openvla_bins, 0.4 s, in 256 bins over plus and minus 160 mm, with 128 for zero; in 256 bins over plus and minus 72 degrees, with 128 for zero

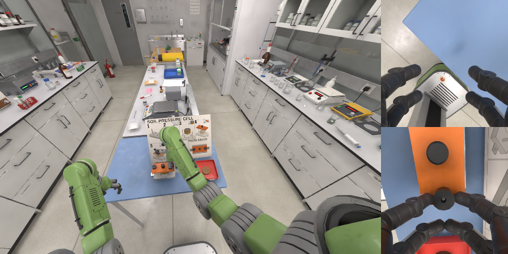R -95 220 757, 1 73 69, -6 -68 73, 24, tips 18 -21 146, 18 20 147, -18 7 143, -18 -7 143. L -410 350 646, 0 73 68, 62 -53 58, 57, tips 18 36 146, 18 -37 146, -18 -36 146, -18 36 146. Base. Camera 772, 0 -73 -68

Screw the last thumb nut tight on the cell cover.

122 121 135 128 63 67 62 128 124 128 128 131 128 128 130 128 128 126 128 128 128 128 128 128 128 115 128 128 128 128 128 128 128 128 128 128 128 128 128 128 128
